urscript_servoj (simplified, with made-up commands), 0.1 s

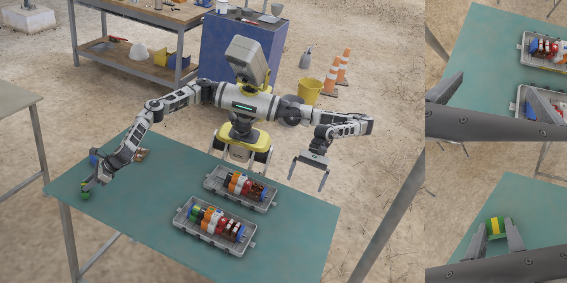R joints 86 30 -94 37 -131 69 78, 678 -462 53, 35 -61 -71, -86 -51 1, 29. L joints 8 97 8 127 84 -64 -146, 431 338 186, 64 -9 -77, -14 -99 0, 110. Torso joints 354. Base. Camera 1557 237 1067, -79 -20 -58, -32 94 12
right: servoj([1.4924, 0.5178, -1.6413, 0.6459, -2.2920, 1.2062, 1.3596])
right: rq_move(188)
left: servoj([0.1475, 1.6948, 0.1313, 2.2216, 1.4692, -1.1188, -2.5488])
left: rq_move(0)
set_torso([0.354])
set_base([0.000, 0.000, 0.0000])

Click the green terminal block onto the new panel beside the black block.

right: servoj([1.5440, 0.5970, -1.6321, 0.7814, -2.2810, 1.2217, 1.2982])
right: rq_move(211)
left: servoj([0.1482, 1.6947, 0.1313, 2.2224, 1.4689, -1.1194, -2.5481])
